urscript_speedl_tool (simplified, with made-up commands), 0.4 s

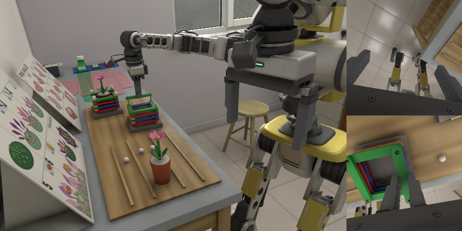R -161 348 936, 0 100 0, -29 0 96, 14. L 128 202 358, 0 100 0, -62 0 78, 110. Base. Camera 1355, -3 43 90, 100 7 0

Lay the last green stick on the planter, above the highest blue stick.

right: speedl(in_tool([-0.001, 0.001, 0.049, 0.00, 0.00, 0.00]), a=5)
right: rq_move(231)
left: speedl(in_tool([0.000, 0.000, 0.000, 0.00, 0.00, 0.00]), a=5)
left: rq_move(0)
set_base([0.000, 0.000, 0.000])
